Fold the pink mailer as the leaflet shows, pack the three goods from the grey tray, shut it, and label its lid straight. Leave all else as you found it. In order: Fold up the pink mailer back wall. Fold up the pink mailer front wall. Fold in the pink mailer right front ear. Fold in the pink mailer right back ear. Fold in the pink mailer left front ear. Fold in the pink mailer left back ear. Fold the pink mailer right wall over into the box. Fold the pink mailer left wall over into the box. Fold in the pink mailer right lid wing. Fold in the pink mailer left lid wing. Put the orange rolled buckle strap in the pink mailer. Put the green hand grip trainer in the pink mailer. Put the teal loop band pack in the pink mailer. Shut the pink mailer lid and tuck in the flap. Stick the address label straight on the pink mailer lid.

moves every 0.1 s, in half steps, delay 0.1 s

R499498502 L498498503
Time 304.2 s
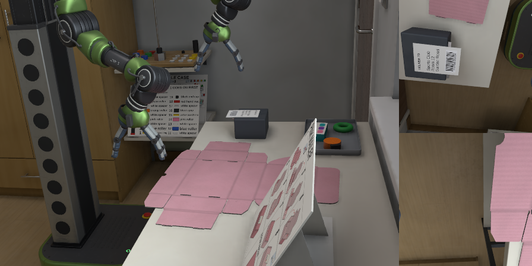C521 R442645587500600500598500480126t500425646i512574647m488574647e399559638 L507603660500600500402500520126t500575645i512426647m488426647e461525712

B500498500
B501492500
L496498502 B502484499
B502475499
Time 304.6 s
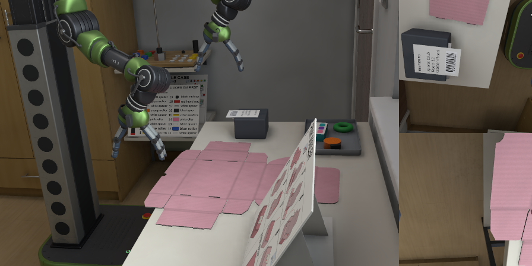C521 R441645584500600500598500480126t500425646i512574647m488574647e399559635 L507603657500600500402500520126t500575645i512426647m488426647e461524708

B503467499
B504460499
B504454499
B504449498
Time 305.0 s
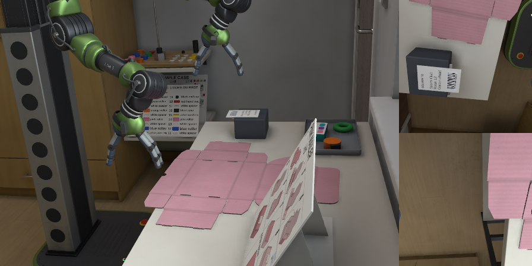C521 R439645570500600500598500480126t500425646i512574647m488574647e398559624 L505603643500600500402500521126t500575645i512426647m488426647e460524697

B505445498
B506442498
B506440498
B505439498
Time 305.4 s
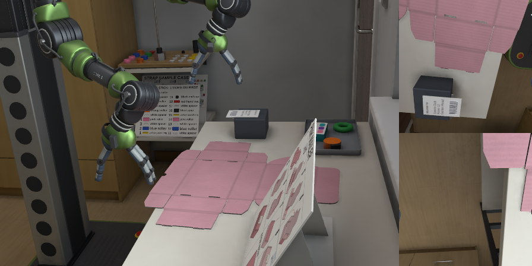C521 R436645545500600500598500479126t500425646i512574647m488574647e394559601 L502603618500600500402500521126t500575645i512426647m488426647e457524673

B505439498
B506440498
B506442498
B505445499
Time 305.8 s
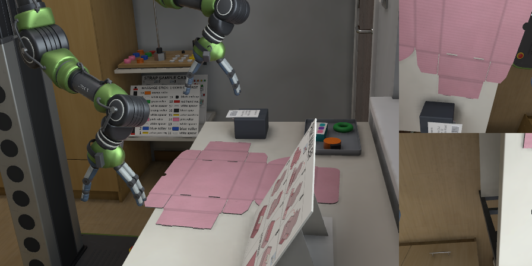C521 R432645519500600500598500478126t500425646i512574647m488574647e391559574 L498603591500600500402500522126t500575645i512426647m488426647e454524647

B504449499
B504455499
B504462498
B503469499
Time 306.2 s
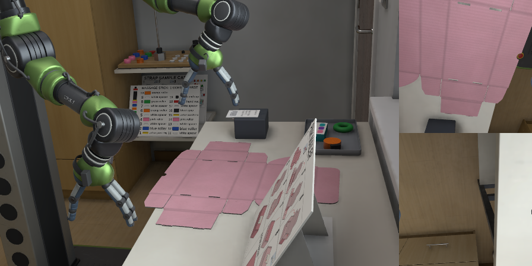C521 R428645496500600500598500478126t500425646i512574647m488574647e387559549 L495603567500600500402500522126t500575645i512426647m488426647e451525621

B502476499
B501484500
B501492500
hold
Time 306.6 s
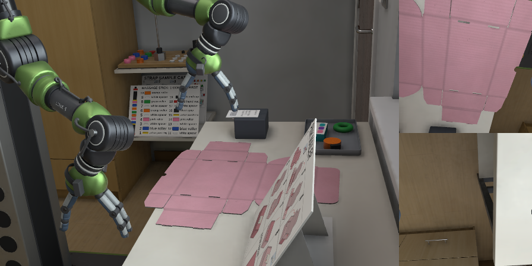C521 R427645488500600500598500478126t500425646i512574647m488574647e386559542 L494603560500600500402500522126t500575645i512426647m488426647e450525614

hold
hold
hold
hold
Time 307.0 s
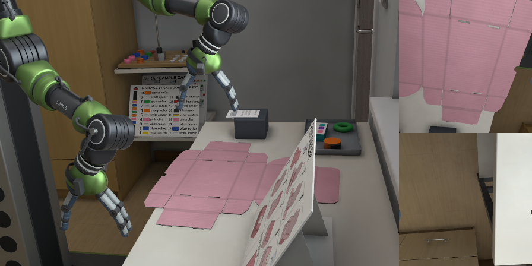C521 R427645489500600500598500478126t500425646i512574647m488574647e386559541 L494603561500600500402500522126t500575645i512426647m488426647e450525613

hold
hold
hold
hold
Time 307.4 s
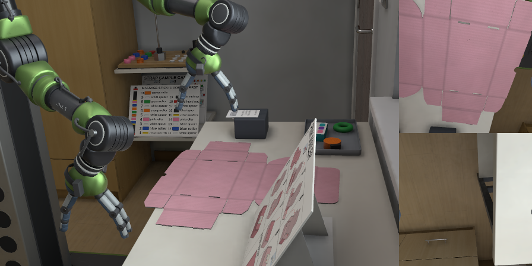C521 R427645488500600500598500478126t500425646i512574647m488574647e386559541 L494603560500600500402500522126t500575645i512426647m488426647e450524613

R522486517502490489500t500506500i500494500m500494500 L528500516493512492500t500494500i500506500m500506500
R545474533503478479500t500512500i500488500m500488500 L558502527488524484500t500488500i500512500m500512500
R565466544504470472500i500489500m500489500 L581504535484534479500t500488500i500512500m500512500
R567466548505468471500t500511499i500490499m500490499 L586504538482536478500t500489500i500511500m500511500
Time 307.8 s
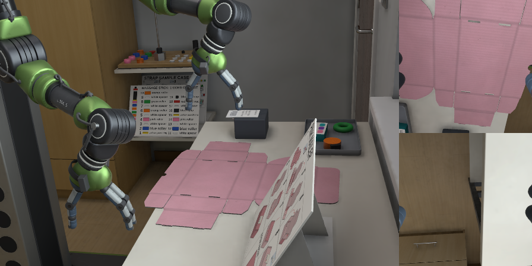C521 R434642493510600502599491488111t500435646i512563647m488563647e384560544 L503604563507600494406508533111t500565646i512437647m488437647e452524615

R567466548506468469500t500511499i500489499m500490499 L586506538482536478500t500489500i500511500m500511500
R568466546506470469500t500511500i500489500m500489500 L584506539482536478500t500489500i500511500m500511500
R566464545505470468500t500512500i500488500m500488500 L569506544483536477500t500489500i500511500m500511500
R566466545505470468500t500513500i500487500m500487500 L552506553483536477500t500489500i500511500m500511500
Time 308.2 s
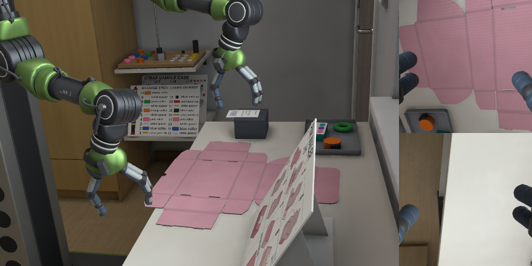C521 R447636501527596509596473506086t500448645i512551647m488551647e381561548 L518605569517597480418524551086t500552646i512449647m488449647e455525620

R565466547506468469500t500503500i500498500m500498500 L531508566482536478500t500494500i500504500m500504500
R567466548506468469500t500511500i500491500m500492500 L519506575482534478500t500494500i500505500m500505500
R568464546506468469500t500501500i500499500m500499500 L507508580482534478500t500498500
R568466546505470468500t500511499i500491499m500491499 L507508580485536478500t500496500i500504500m500504500
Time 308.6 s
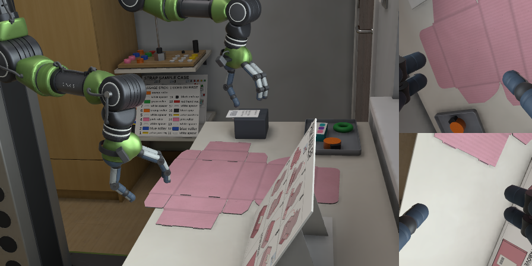C521 R460630509542589519586455523068t500458646i512542647m488543647e380561550 L523607581523591466435541564072t500545646i512456647m488456647e448539633

R567466543504470470500t500500499i500499500m500498500 L507508580484536479500t500494500i500505500m500505500
R569466544504470470500t500499500 L508508578484536479500t500484498i500511499m500511499
R569466544506468469500 L507508580482536478500t500496500i500503500m500503500
R569466544506468469500 L508508578482536478500t500504500i500499500m500499500
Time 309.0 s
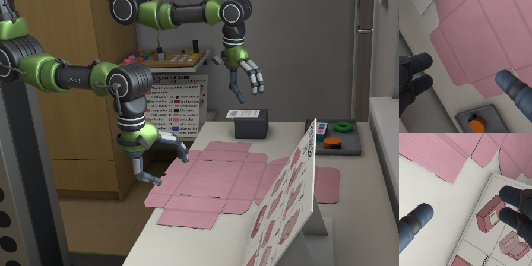C521 R471625516551581528573441535065t500459645i512541647m488541646e381561550 L525608593525585453454553571056t500535645i512462646m488462646e441546642

R567468543506468469500 L508508578484534479500
R569466544506470469500 L508508578484534479500t500505500
R569466544506470469500 L508508578484534479500
R569466544505470468500 L508510578482536478500
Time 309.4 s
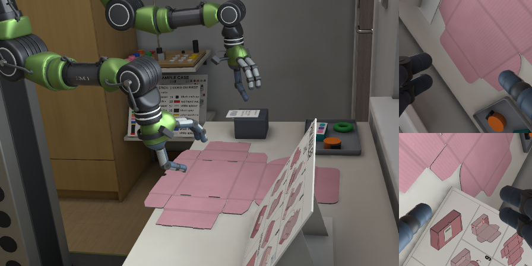C521 R484619524559569542552428545066t500458645i512541647m488541647e384560549 L527609607523576439477565572065t500542646i512460647m488460647e435552651

R569468544505468468500 L508508578482536478500
R567468543505470471500 L509508577484534479500
R556472535505474475500 L508506567488528481500
R542478527504480481500 L503506550490522485500
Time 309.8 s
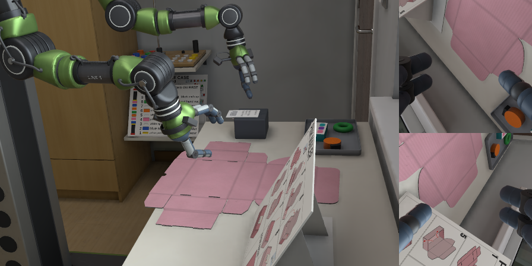C521 R497613532561556556529419551066t500458645i512541647m488541647e389559547 L529611620518566427501574567065t500542646i512460647m488460647e433553659

R523488516503488488500 L500504528
R509494508 L497500512498506496500
hold
hold
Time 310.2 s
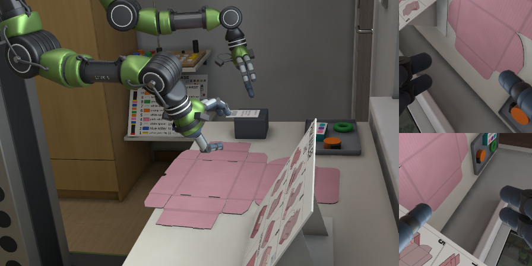C521 R501611535560551561519416551066t500458645i512541647m488541647e393558546 L529612625515563424510576564065t500542646i512460647m488460647e433554662

L498498499
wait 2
R497498501
R496498500
hold
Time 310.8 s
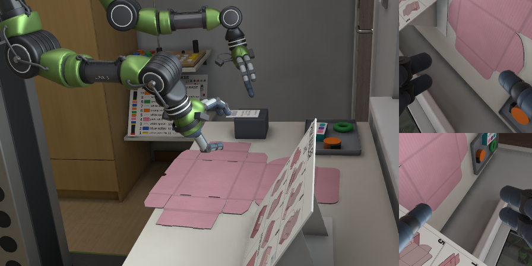C521 R501611535560551561519416551066t500458645i512541647m488541647e392558546 L529612625515563424510576564065t500542646i512460647m488460647e433554662

hold
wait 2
R499504502e503506499 L498504499e503506499
R497516501e503518499 L498516499e503516499
R497530501e503532499 L497530501e503532499
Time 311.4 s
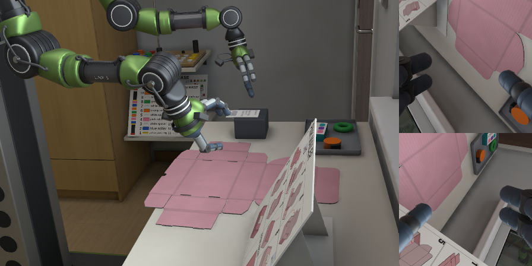C521 R501611535561551561519416551066t500458645i512541647m488541647e392559546 L529612625515563424510576564065t500542646i512460647m488460647e433554662

R497544501e503542499 L497544501e504542500
R500556500e504548498 L497556501e504546500
R500558500e505548499 L497558501e504548500
R497554501e503548499 L497554501e504548500
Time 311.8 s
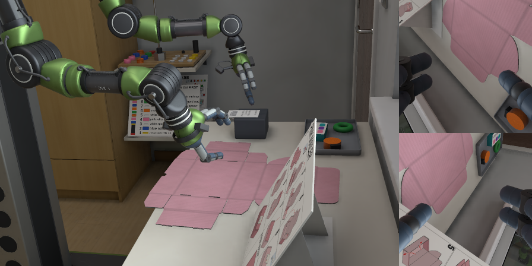C521 R501620535561551561519416551066t500458645i512541647m488541647e393568546 L529621625515563424510576564065t500542646i512460647m488460647e433563662

R497550501e503548499 L497548501e504548500
R497548501e503548499 L497548501e504548500
R497548501e503548499 L497548501e504548500
R497546501e503548499 L498546499e504548500
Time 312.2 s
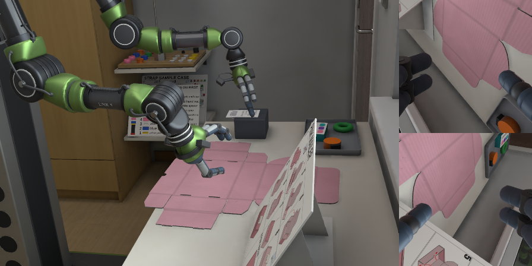C521 R501628535560551561519416551066t500458645i512541647m488541647e392574546 L529629625515563424510576564065t500542646i512460647m488460647e433569662

R497546501e503548499 L500546500e504548500
R500546500e503548499 L500544500e504548500
R500548500e503550499 L497548501e504548500
R497548501e503550499 L497548501e503548499
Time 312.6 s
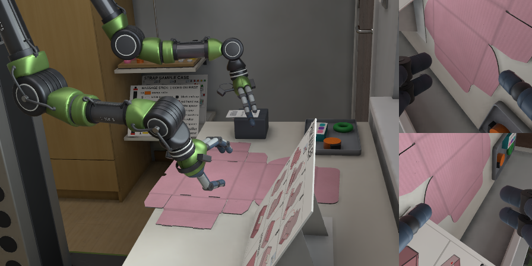C521 R501637535560551561519416551066t500458645i512541647m488541647e392583546 L529638625515563424510576564065t500542646i512460647m488460647e433578662

R497546501e503550499 L497548501e503548499
R497548501e503550499 L497548501e504548500
R498546499e503550499 L497544501e503548499
R498538499e503550499 L497536501e503548499
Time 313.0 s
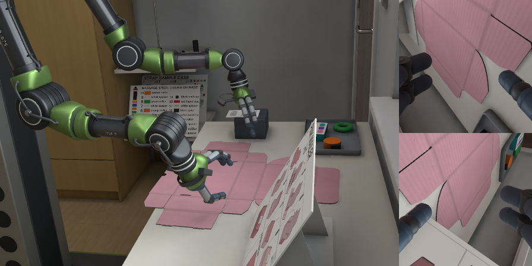C521 R501646535560551561519416551066t500458645i512541647m488541647e392592546 L529647625515563424510576564065t500542646i512460647m488460647e433587662

R500522500e502536501 L500522500e503536499
R499508502
hold
L497500501
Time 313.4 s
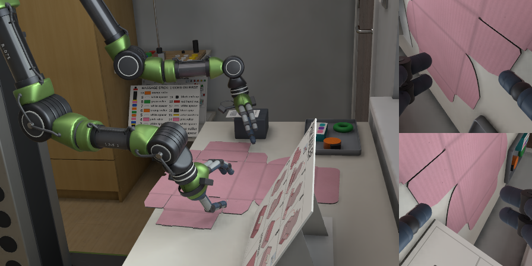C521 R501651535561551561519416551066t500458645i512541647m488541647e392599546 L529652625515563424510576564065t500542646i512460647m488460647e433594662

hold
hold
hold
R500514500 L499514502
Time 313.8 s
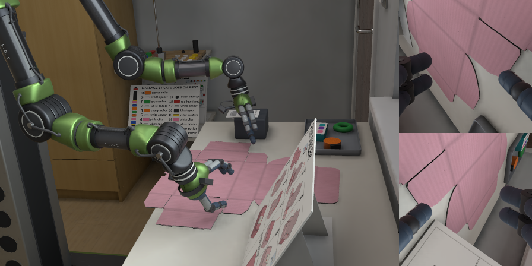C521 R501651535560551561519416551066t500458645i512541647m488541647e392599546 L529652625515563424510576564065t500542646i512460647m488460647e433594662

R500530500 L499528502
R499538502 L499536502
R499536502 L496534502
R496526502497500501500 L495526501
